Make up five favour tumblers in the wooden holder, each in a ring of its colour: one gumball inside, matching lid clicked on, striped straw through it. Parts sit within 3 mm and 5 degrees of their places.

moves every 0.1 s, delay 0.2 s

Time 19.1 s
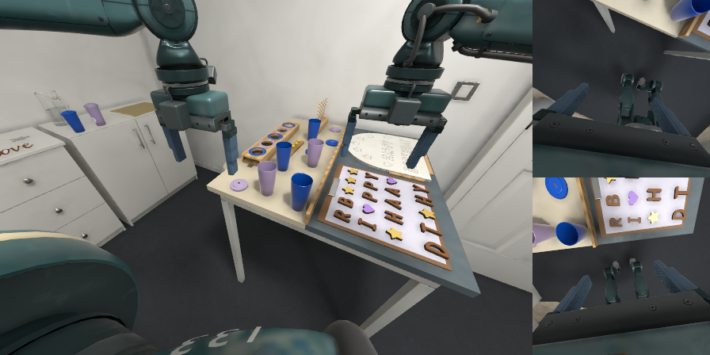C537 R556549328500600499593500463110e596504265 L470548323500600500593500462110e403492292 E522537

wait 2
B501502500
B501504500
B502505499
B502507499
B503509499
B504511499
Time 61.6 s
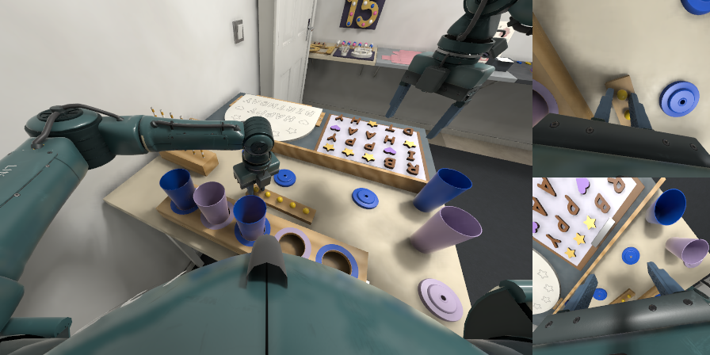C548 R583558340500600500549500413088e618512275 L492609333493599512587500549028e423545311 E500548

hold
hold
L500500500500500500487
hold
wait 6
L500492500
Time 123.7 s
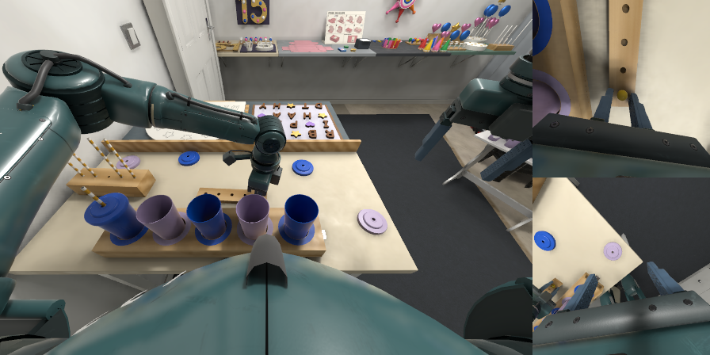C548 R583557306500600500586500449088e631523253 L495609328486599503526501597028e433527312 E500548

hold
hold
hold
L500491500
L500476500e497485497
L502463497500502500500e497477495
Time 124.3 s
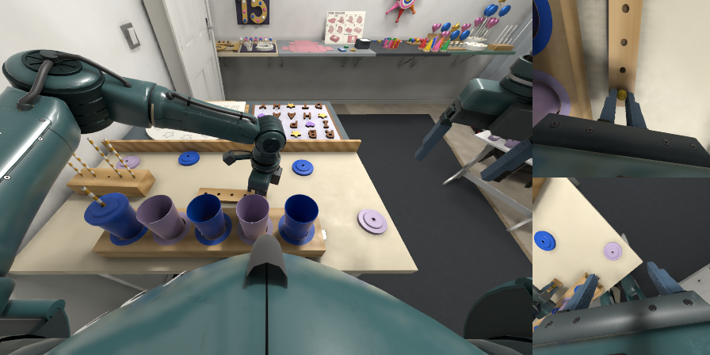C548 R583557306500600500586500449088e631523253 L495609328486599503526501597016e433527312 E500548

L506456492500505500500e499475494
L512456485500508500500
L518460477500512500500
L523465471500516500500
L525471469500517500500
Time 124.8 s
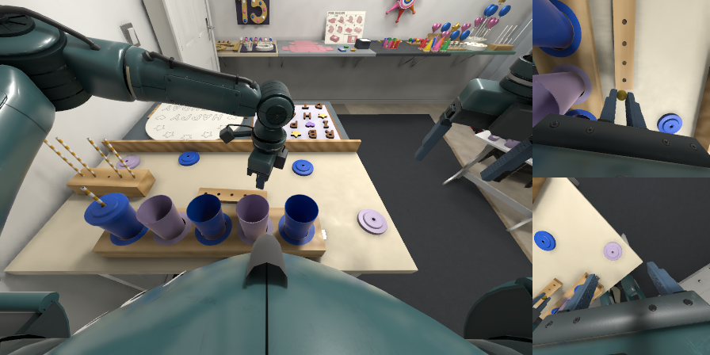C548 R583557306500600500586500449088e631523253 L497589325487599504533500594016e432516310 E500548

L525478467500517500500
L526486467500517500500
L523494470500516500500
L519500476500513500500e520496498
L513503484500509500500e514497498
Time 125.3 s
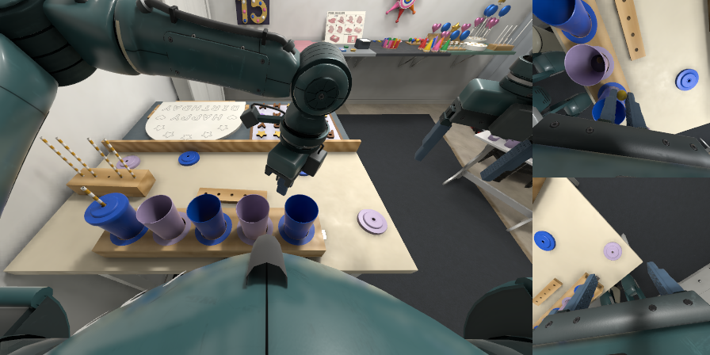C548 R583557306500600500586500449088e631523253 L511575307489599508561500579016e443508308 E500548

hold
L501501499
hold
hold
hold
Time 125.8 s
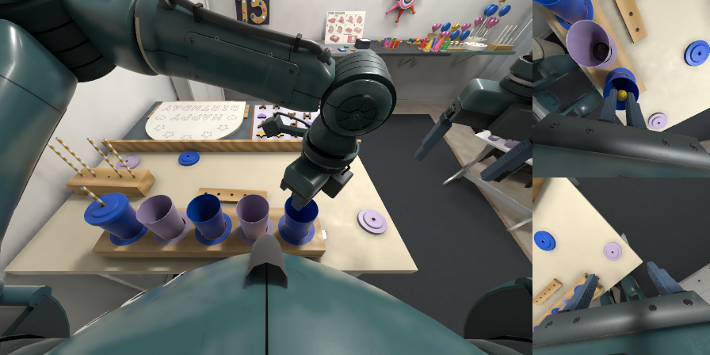C548 R583557306500600500586500449088e631523253 L517575300490599510571500570016e449507307 E500548

L499511502
L499523503
L499528503
L500527501
L500522500
L500515499
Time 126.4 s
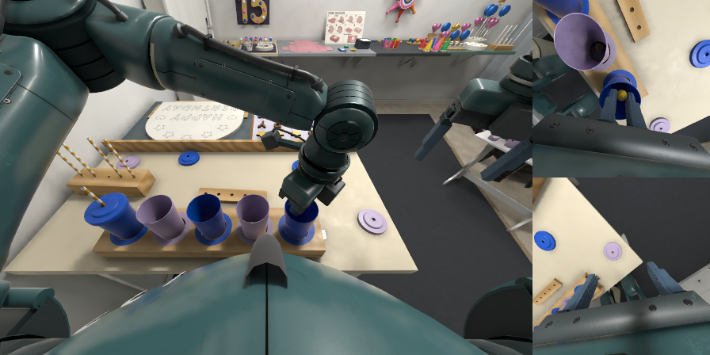C548 R583557306500600500586500449088e631523253 L516583301490599510571500570016e449511308 E500548

L500507500
L500502500
hold
hold
R497513501500500500506 L500500500500500500503
R494527502
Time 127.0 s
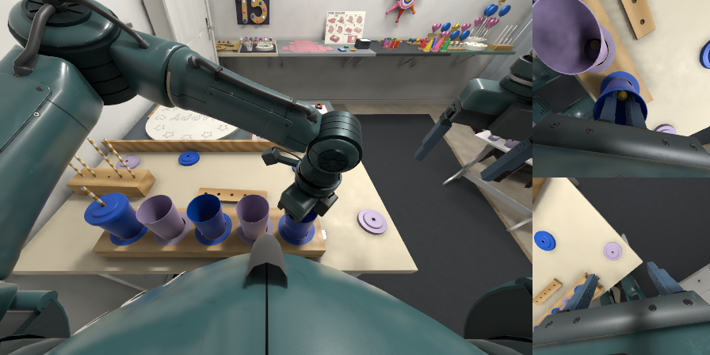C548 R583557306500600500586500449088e631523253 L516590301490599510571500570016e451515310 E500548

R492538502
R490543502 L500497500
R490545503 L500484500
R490545503 L499470501
R489545502e498505510 L493462506
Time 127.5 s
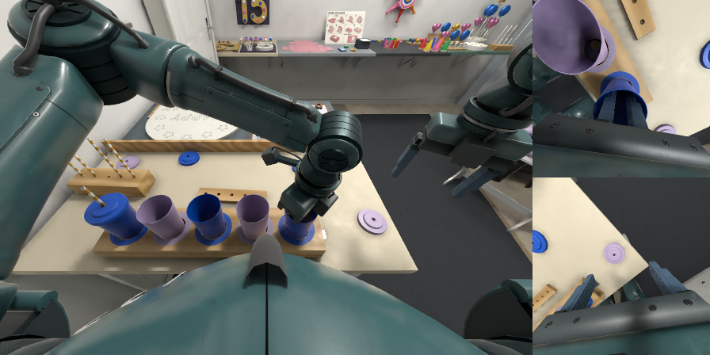C548 R579573307500600500586500449094e631527254 L516590301490599510571500570019e450515310 E500548

R490543502e497502511 L485461513499500499500
R491536502 L475471522
R493526502 L466482529498500499500e460498497
R497514501 L463488532498500498500e458501496
L462490533499500498500e460503494
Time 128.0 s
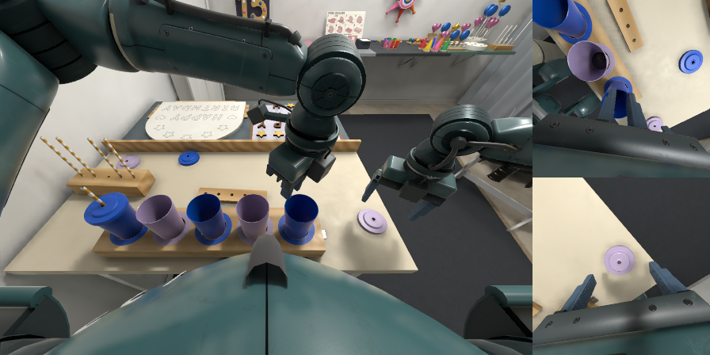C548 R574596308500600500586499449094e630529261 L510572307491599509571500570019e440508307 E500548

L462491533499500499500e464505493
L463490533498500499500e468506493
L463490533498500498500e471506492
L462490533499500498500
L462490533499500499500
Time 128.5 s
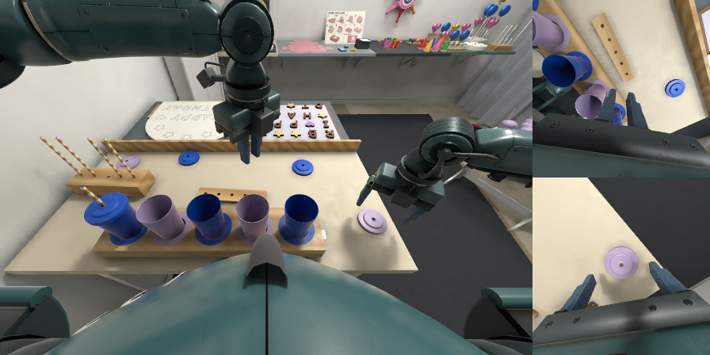C548 R573600309500600500586500449094e630530262 L489566325495600505571500570019e419510304 E500548

L463489533499500499500
L463489533498500499500
L464490532498500498500
L469492527
L476494520e497498498
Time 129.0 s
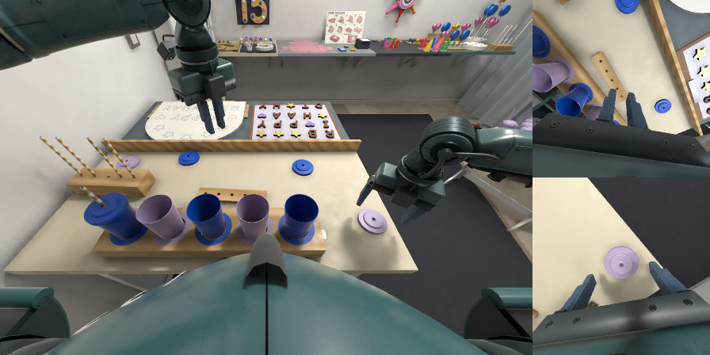C548 R573600309500600500586500449094e630530262 L468560343498600501571500570019e407513300 E500548

L488497511500500500500
hold
hold
hold
hold
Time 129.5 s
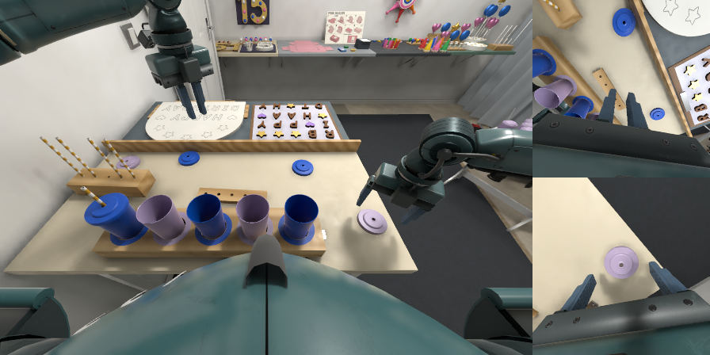C548 R573600309500600500586500449094e630530262 L458557352500600500571500570019e405514299 E500548

R499515499500499501500 L500499500
R499529499
R500530500
R500522500
R500512499
hold
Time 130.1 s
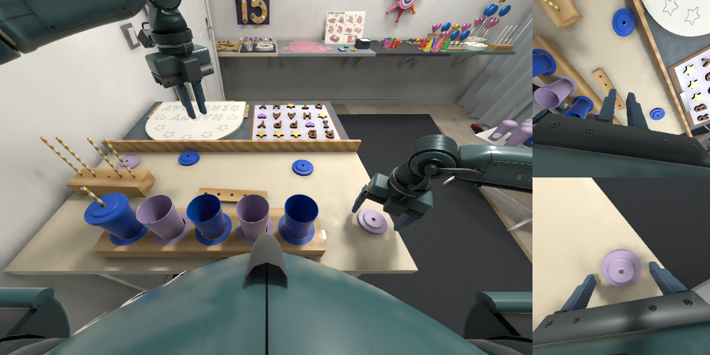C548 R573609308500600500587500450094e629532264 L458557352500600500571500570019e405514299 E500548

hold
hold
hold
R500500500501500500475
hold
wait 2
